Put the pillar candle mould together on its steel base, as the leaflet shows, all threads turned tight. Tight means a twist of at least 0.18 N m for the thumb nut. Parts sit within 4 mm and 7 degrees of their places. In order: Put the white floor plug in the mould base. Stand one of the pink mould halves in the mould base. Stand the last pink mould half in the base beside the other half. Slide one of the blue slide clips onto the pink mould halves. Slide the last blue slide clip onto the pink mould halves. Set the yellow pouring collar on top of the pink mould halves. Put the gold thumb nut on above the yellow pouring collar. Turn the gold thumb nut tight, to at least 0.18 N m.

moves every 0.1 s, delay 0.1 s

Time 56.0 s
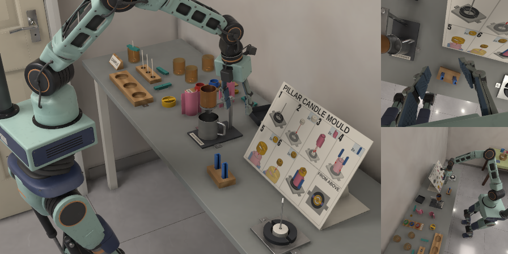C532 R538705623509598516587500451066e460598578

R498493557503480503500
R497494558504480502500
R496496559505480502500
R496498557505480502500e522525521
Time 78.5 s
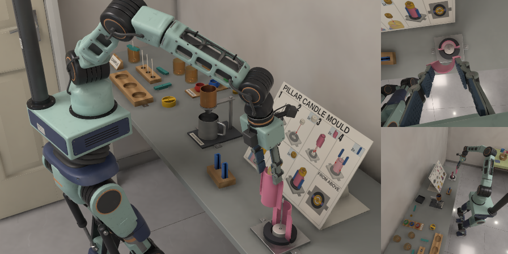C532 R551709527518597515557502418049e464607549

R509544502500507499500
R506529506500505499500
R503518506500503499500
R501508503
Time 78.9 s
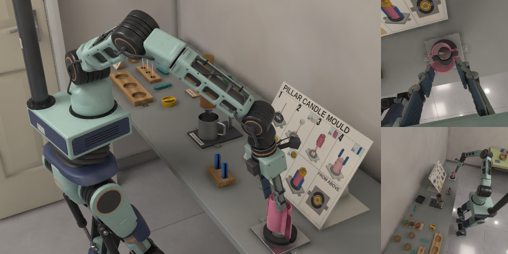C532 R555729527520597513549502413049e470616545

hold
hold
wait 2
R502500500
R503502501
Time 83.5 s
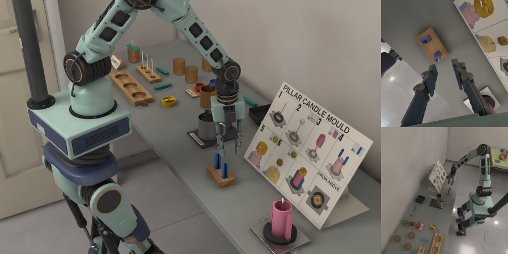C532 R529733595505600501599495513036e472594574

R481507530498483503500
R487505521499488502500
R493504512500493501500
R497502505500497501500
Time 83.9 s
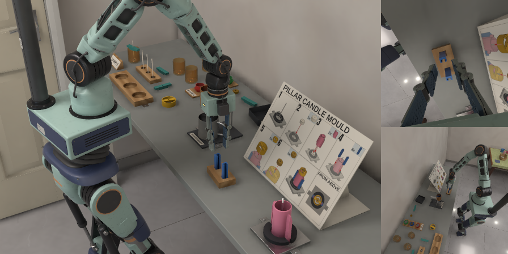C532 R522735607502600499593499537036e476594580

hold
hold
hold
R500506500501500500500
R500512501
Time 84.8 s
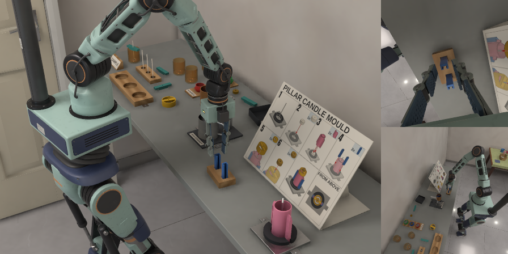C532 R521744608500600500593500537036e483600580

R499507500
R500504500
R500502501501500500500
hold
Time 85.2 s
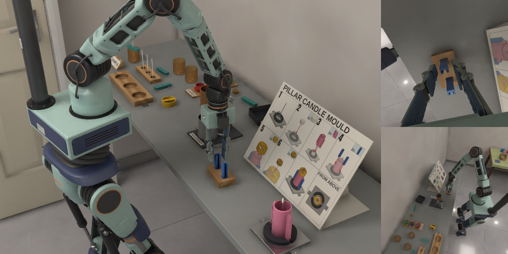C532 R521747608500600500593500537036e485601581

R500500500500500500500
hold
R500500500500500500473
hold
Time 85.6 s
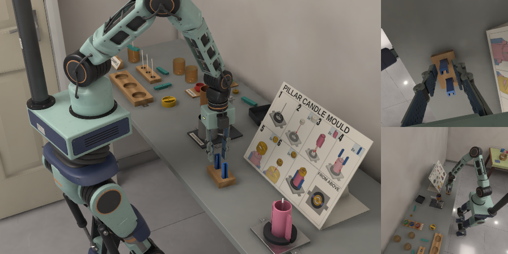C532 R521748608500600500593500537036e485602581

hold
hold
hold
hold
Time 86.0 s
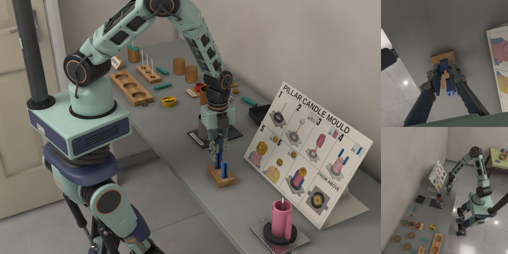C532 R521748608500600501593500537017e485602580

hold
hold
R500493500
R500485499
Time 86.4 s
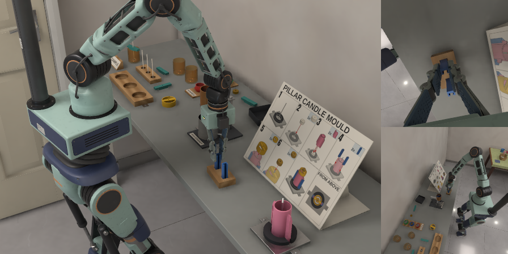C532 R521747608500600501593500537017e485602580

R501473498500501500500
R503464496500504500500
R508457489500511501500
R515455482500519501500
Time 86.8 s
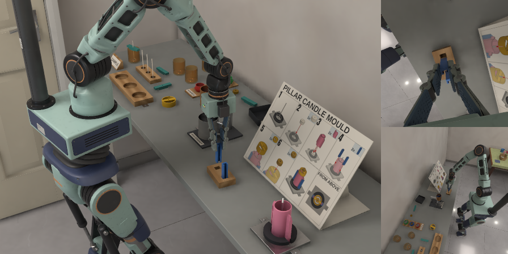C532 R522734607500600500595500532017e477595579

R519460475500527501500
R521469472500532501500
R523476469500534501500e494498496
R523481467500535500500e499501495
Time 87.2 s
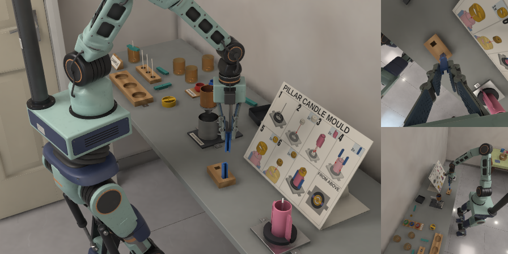C532 R530718596499600501600501492017e468589578

R523484465500536500500e502502496
R523487465499535500500e505504497
R523489464499535500500
R523490463499535500500
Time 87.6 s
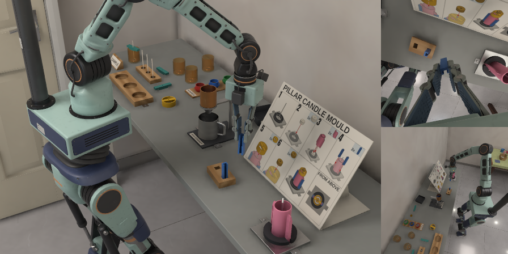C532 R540712581499600501582501443017e468590576

R522491464500534500500
R522493463499534500500
R521494462499534500500
R521494462499534499500
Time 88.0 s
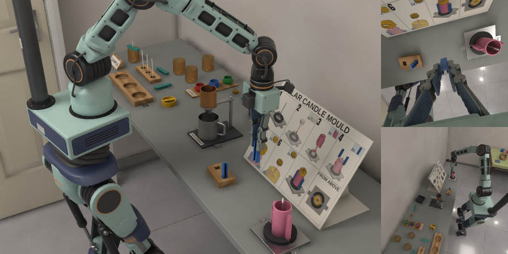C532 R549708565498600501542501409017e473595574

R520495463499533499500
R520496462499534500500
R520499461500534500500
R520500461500534499500e516523488
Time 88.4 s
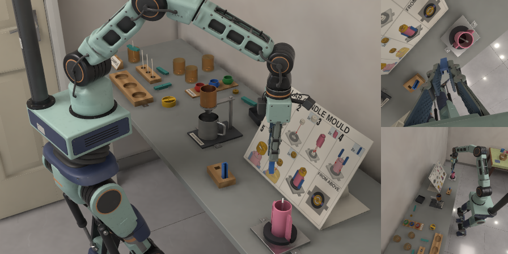C532 R558706548498600500492500400017e480601572

R519501460499535499500e517526488
R518504460499535499500e518529489
R516512463499534500500e518533490
R512519467499533500500
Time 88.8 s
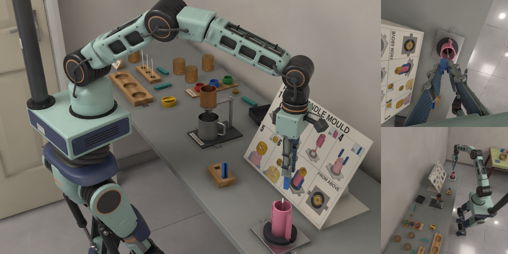C532 R566709529499600500438499422017e490617565

R506524476499529499500
R502526487499525499500
R499520495499517499500
R499512499499510500500
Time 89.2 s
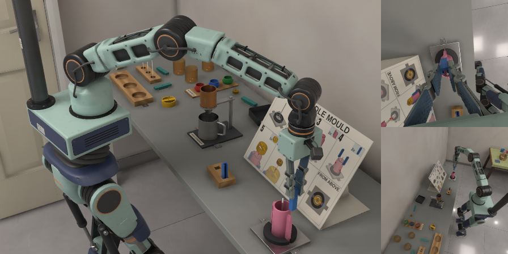C532 R568719522499600499414499449017e493625563

R499505500499505500500
hold
hold
hold
hold
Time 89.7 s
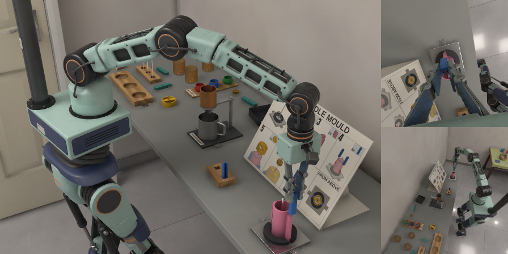C532 R567720522499600499412499453017e493625564

hold
R499502501500500501500
R499505501
R500506501500500501500
R500506500500500501500
R500506500
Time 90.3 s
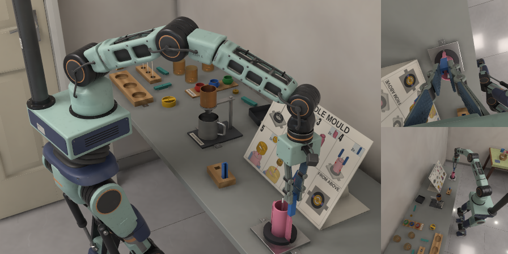C532 R567722522498600499412498453017e494626564

R500506500
R500506500
R500505500
R500506500
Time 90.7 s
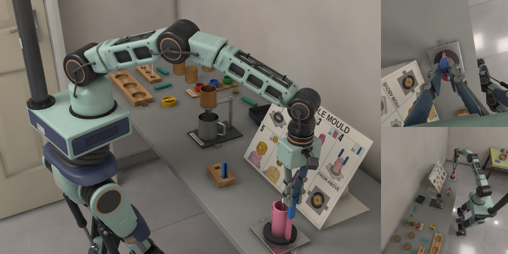C532 R567725522498600498412497453017e495628563

R500506501
R500505501
hold
hold
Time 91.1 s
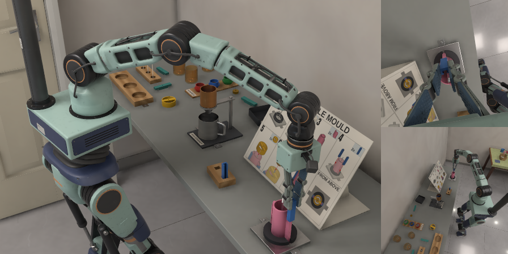C532 R567727522498600498412497453017e495629563

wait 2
R500505500
R500510500
R500517500
R499524501
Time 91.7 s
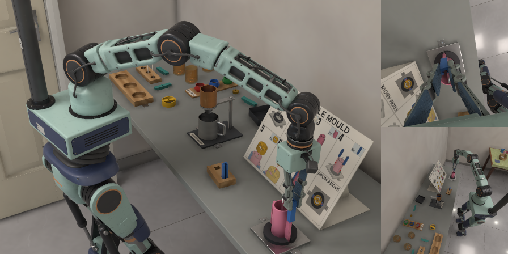C532 R567727522498600498412497453017e495629563

R499527501
R499528501
R499528501
R499527501
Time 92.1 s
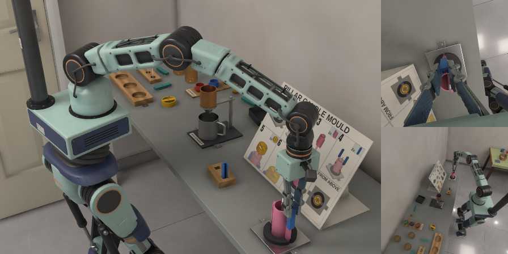C532 R567734522498600498412497453017e496633563

R499525501
R499524501
R499520501
R499517501
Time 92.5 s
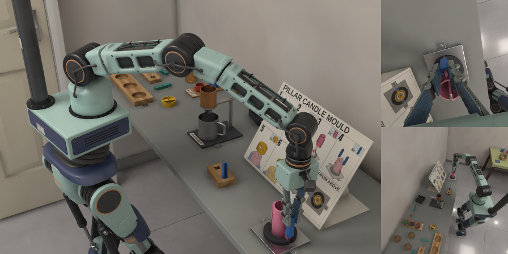C532 R567742522498600498412497453017e498637562

hold
hold
hold
R499510501
R499512501
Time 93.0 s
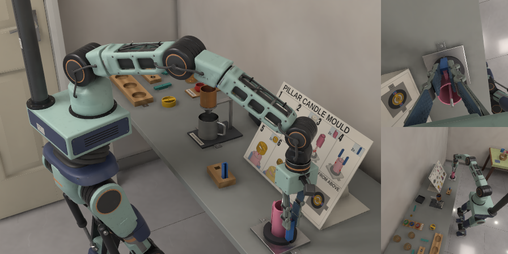C532 R567744522498600498412497453017e498638562

hold
hold
R499508501
R499506501501500501516
R499505501
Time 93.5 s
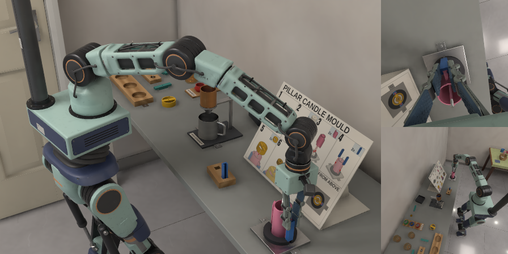C532 R567744522498600498412497453018e498639562

hold
hold
hold
hold
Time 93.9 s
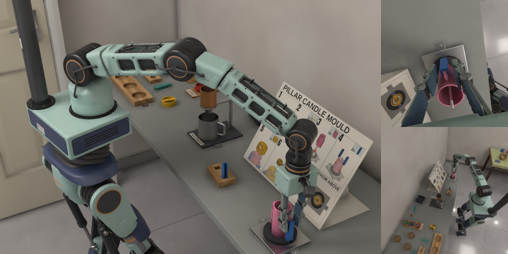C532 R567745523497600499412497453033e498639562

R500494499
R500485500
R499473500499500499500
R498462502499500497500
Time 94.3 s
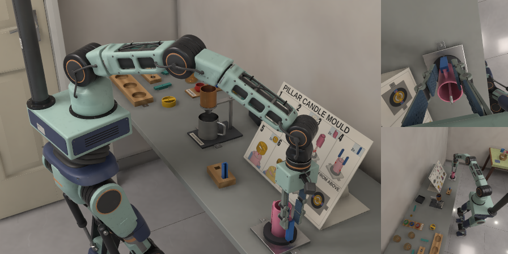C532 R567739522498600498412497453033e497635562

R496450505498501493500e478448505
R493444509496501489500e467435509
R488447517495501485500e459430518
R485455527495501483504
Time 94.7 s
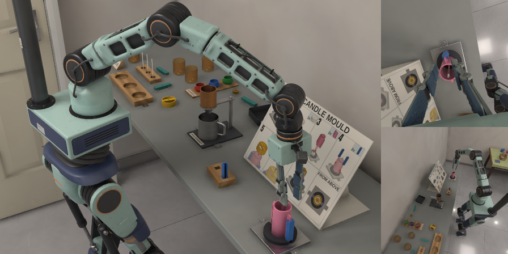C532 R564717526514599493412509454033e484608568

R481475538496501484500
R479493548496502486500
R478510555497502489500
R477521558499501493500
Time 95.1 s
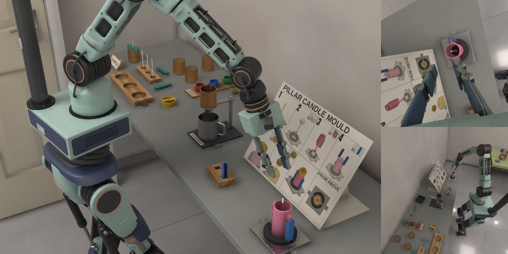C532 R556711546536592486414526455037e469589582

R476528557501501498500
R475529556502502502500
R473527555503502508500
R470525553505502512500
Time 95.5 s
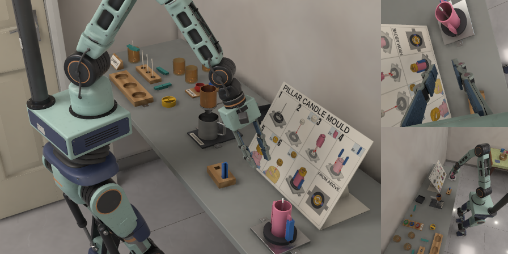C532 R546723570534593487413526458037e471587596

R468523550506501516500
R467520545506501518500e510505510
R468517538506501517500e510506504
R473514529506501515500
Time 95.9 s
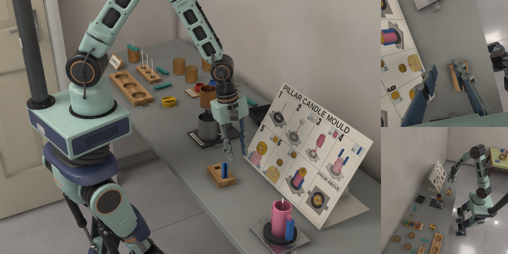C532 R534731588514599493409510461037e475588601

R480512519505501511500
R489509509503500507500
R495504503
hold
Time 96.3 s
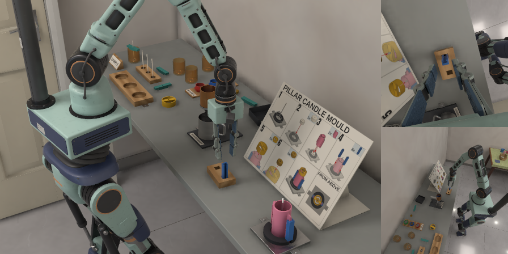C532 R526735595500600498408499462037e478591602

hold
hold
R501506500500501500500
R501513500
R501520500
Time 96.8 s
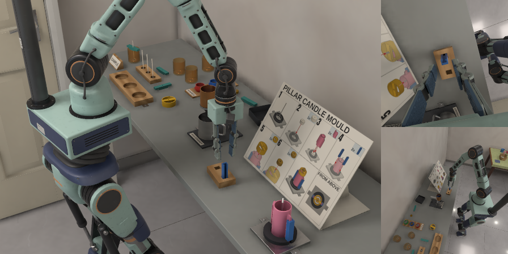C532 R526737595500600499407499463037e481592601

R500524500500500501500
R500520500
R501513500
R500507499
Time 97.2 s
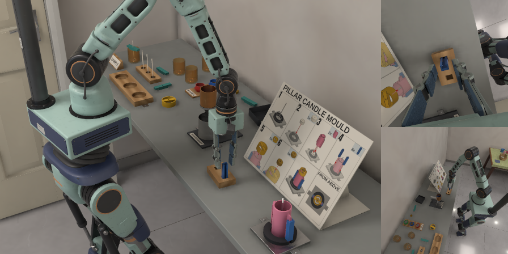C532 R527745595498600499407498463037e486597601

R499504499
R500502500
hold
hold
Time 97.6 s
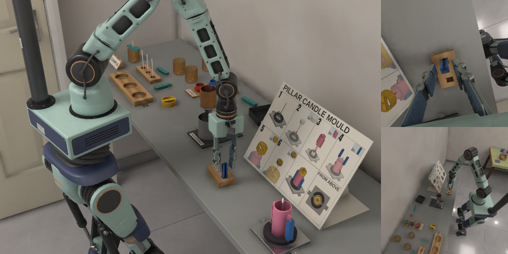C532 R527747595499600499407498463037e487599601

hold
R500500500500500500472
hold
hold
hold
